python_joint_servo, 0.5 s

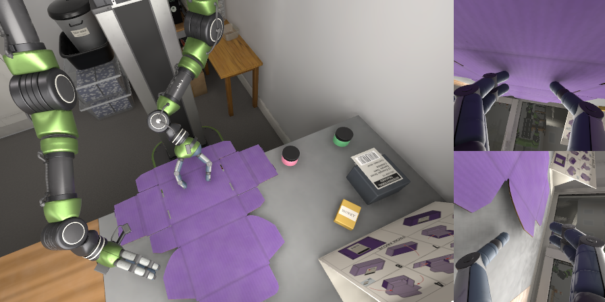R joints 15 24 41 28 -53 -79, 667 -215 59, 62 68 -40, 23 33 91, 65, tips 0 -42 146, 12 41 147, -12 41 147. L joints -56 -1 68 -54 -83 -5, 437 -17 22, 72 -13 -69, 9 99 -9, 66, tips 0 42 145, 12 -41 147, -12 -41 147. Torso joints 725. Base. Camera 847 -5 753, -54 15 -83, 38 92 -8
right.servo_j([0.257, 0.418, 0.709, 0.492, -0.927, -1.385])
right.gripper.move(0.065)
right.move_thumb(0.000, -0.042, 0.146)
right.move_index(0.012, 0.041, 0.147)
right.move_middle(-0.012, 0.041, 0.147)
left.servo_j([-0.974, -0.009, 1.191, -0.944, -1.446, -0.080])
left.gripper.move(0.066)
left.move_thumb(0.000, 0.042, 0.145)
left.move_index(0.012, -0.041, 0.147)
left.move_middle(-0.012, -0.041, 0.147)
torso.move(0.725)
base.move(0.000, 0.000, 0.000)

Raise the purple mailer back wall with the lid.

right.servo_j([0.253, 0.419, 0.702, 0.483, -0.927, -1.376])
right.gripper.move(0.066)
left.servo_j([-0.963, -0.007, 1.177, -0.930, -1.422, -0.082])
left.move_thumb(0.000, 0.041, 0.146)
